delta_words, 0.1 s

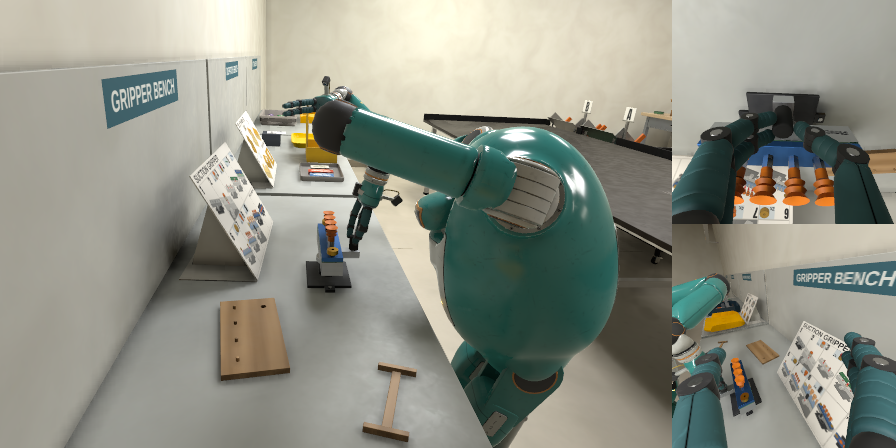R -68 157 1318, -41 13 -90, -91 -3 41, 126, tips 0 -75 146, 12 74 147, -12 74 147. L 71 423 1056, -25 97 -3, 8 -1 -100, 19, tips 0 19 146, 12 -16 146, -12 -17 146. Base. Camera 536, 2 35 94, 100 -5 0

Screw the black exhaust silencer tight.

R right 0 L up 1 tipaway 7 ccw 26 tipleft 1 open 6t500503500i500497500m500498499 B500500500
